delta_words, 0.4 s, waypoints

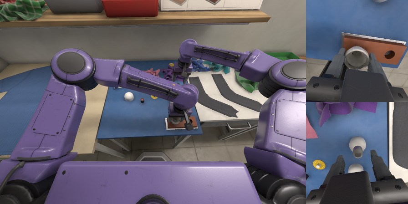R 164 475 461, 0 100 0, 100 0 1, 60. L 118 501 215, 0 100 1, 100 0 1, 52. Base. Head 0 57. Camera 566, 0 84 54, 100 0 0

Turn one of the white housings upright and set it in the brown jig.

R right 0 L down 3 tipaway 0 open 28 B500500500 E501500
